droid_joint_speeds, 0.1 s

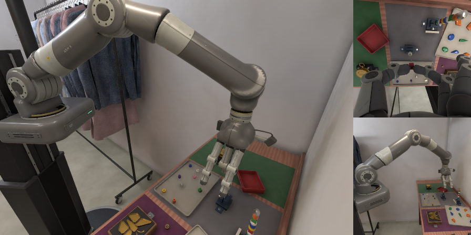R joints 7 54 0 67 -24 72 102, 737 -108 1051, -4 -6 -100, -61 -79 7, 7, tips 0 -17 158, 30 113 166, 0 13 160, -30 114 165. Torso joints 913. Base. Camera 588 -534 1431, -6 90 -42, 100 6 0

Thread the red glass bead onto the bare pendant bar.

[0.00, 0.02, 0.00, 0.00, 0.01, -0.02, 0.01, 1.00, 0.000, 0.000, 0.000, 0.000, 0.000, 0.000, 0.000, 0.000, 0.000, 0.000, 0.000, 0.000, 0.000, 0.000, 0.000, 0.00]
